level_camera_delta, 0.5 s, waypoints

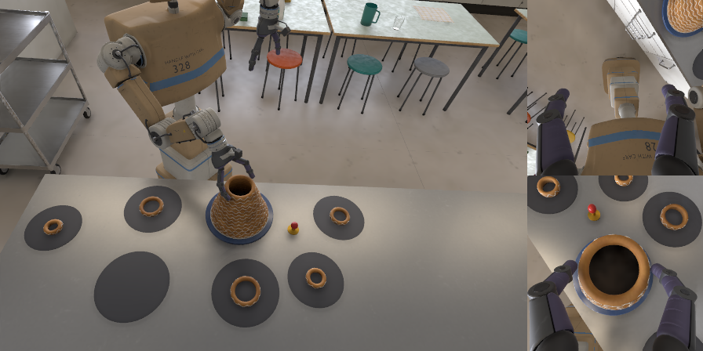R -17 817 625, 45 82 -36, -62 0 -79, 105, tips 0 -62 146, 0 59 147. L 50 582 1008, 1 100 -1, -63 0 -77, 126, tips 0 75 146, 0 -74 147. Base. Camera 994, 6 77 63, 100 -8 0

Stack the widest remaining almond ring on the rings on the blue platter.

R498484498500500500498t500504500i500497501 L500500500500500500500 B500500500
